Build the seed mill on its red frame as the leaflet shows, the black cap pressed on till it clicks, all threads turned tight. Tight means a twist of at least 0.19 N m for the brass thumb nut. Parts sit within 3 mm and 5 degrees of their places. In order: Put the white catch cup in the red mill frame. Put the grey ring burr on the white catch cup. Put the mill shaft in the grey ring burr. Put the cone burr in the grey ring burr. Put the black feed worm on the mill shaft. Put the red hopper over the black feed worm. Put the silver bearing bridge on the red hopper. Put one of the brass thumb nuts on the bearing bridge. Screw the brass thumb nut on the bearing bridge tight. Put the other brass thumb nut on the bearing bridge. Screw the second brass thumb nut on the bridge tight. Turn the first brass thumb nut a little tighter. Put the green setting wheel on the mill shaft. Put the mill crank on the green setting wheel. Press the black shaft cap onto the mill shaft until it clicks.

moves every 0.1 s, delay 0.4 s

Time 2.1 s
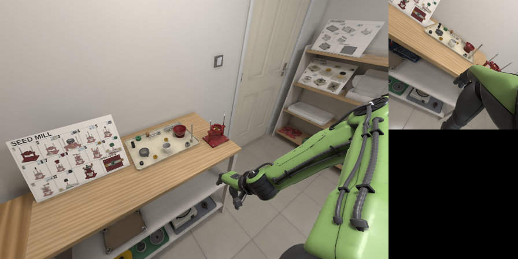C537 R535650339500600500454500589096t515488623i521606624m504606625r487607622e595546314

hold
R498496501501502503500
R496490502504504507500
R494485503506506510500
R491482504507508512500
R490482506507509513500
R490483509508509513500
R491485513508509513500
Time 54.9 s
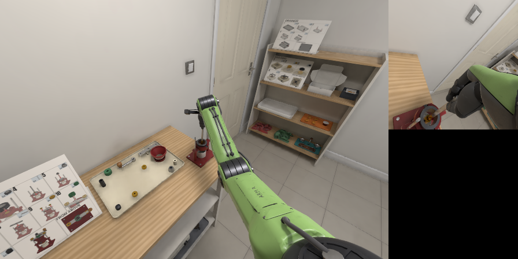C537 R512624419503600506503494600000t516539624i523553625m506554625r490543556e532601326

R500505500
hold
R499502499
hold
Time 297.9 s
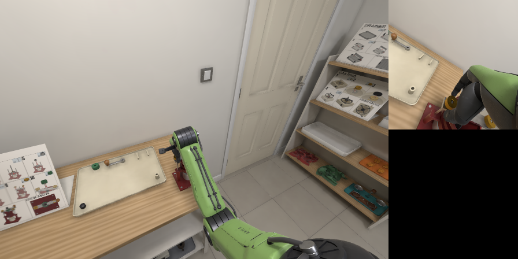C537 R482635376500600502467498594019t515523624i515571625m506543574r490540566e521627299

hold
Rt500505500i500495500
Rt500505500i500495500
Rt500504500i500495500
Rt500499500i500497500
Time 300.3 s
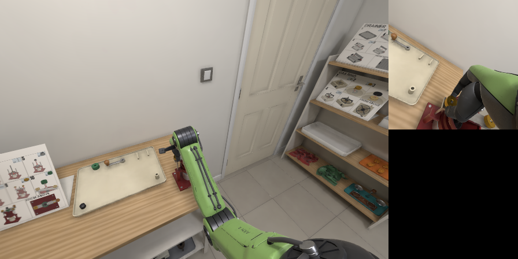C537 R482634376500600502467498594009t515531624i516563625m506545564r490542556e521627299

R501500500499506504500
R501500500499506504500i505475490
R501499500499506504500
R501500500499505503500t506525491
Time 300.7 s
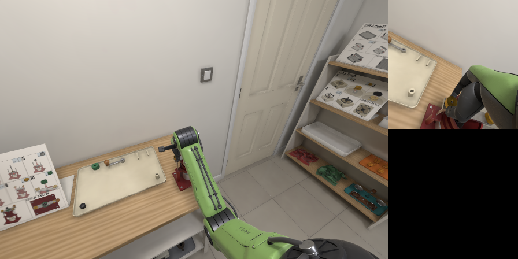C537 R482634375495600501474498597009t514530624i515563625m506545563r490543556e522627299

R501500500500504502500
R501499500500503502500
hold
R501500500500502501500
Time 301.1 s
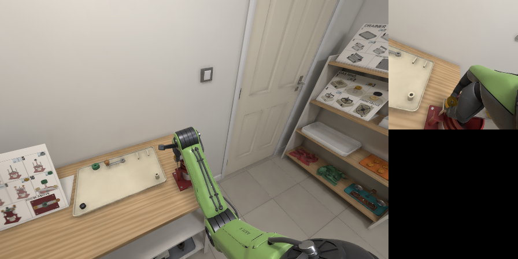C537 R482634375489599500483498598008t512531624i515563625m506545562r490543555e523628299

R501500500500502502500t508525491i504476490
R501499500500503502500
R501499500500505503500
R499499500500504503500i498474489
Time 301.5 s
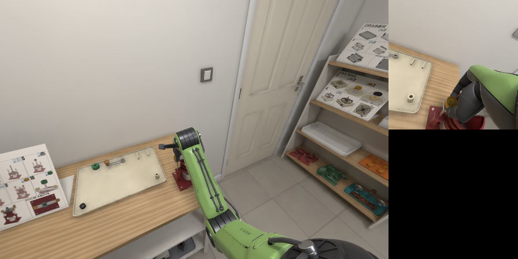C537 R482634375486599500486498599008t512531624i516563625m506545562r490543555e523628299

R497499500500502502500
Rt507525490i499475489
Rt511526490i505476490
hold
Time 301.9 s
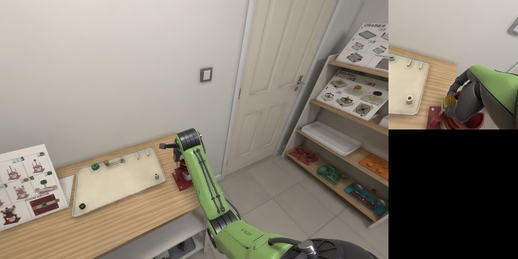C537 R482635375483598500492498600008t515531624i524562626m506545562r490543555e523629298

Rt505513496i501488496
Rt497500500i494500500
Rt496498500i495502500
Rt499498500i499503500
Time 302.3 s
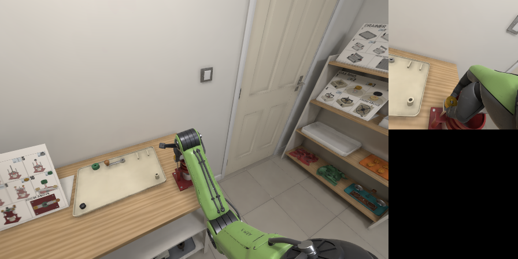C537 R482634376482598500493498600008t513531624i518563625m506545562r490543555e524629298

Rt501497500i499503500
Rt502494500i499506500m500499503r500499503
Rt502495500m500499507r500499505
Rt503497500m500499509r500499505
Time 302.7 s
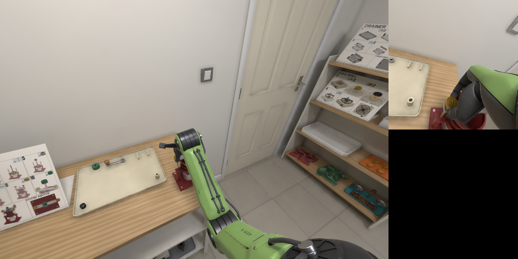C537 R482634376482598501493498600012t511528624i516565626m506545562r490543555e524629298

Rm500499507r500499505
Rm500500502r500499505
R500496500m500500502r500499504
R500490499m500500502r500499503
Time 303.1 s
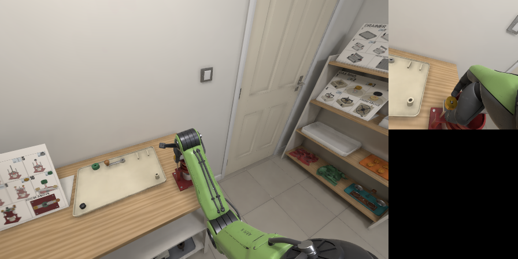C537 R482634376482598501493498600019t513523624i515571626m506544567r490542559e524629298

R500485499r500499502
R500483500m500501502
R500482500
R500480500500501500500
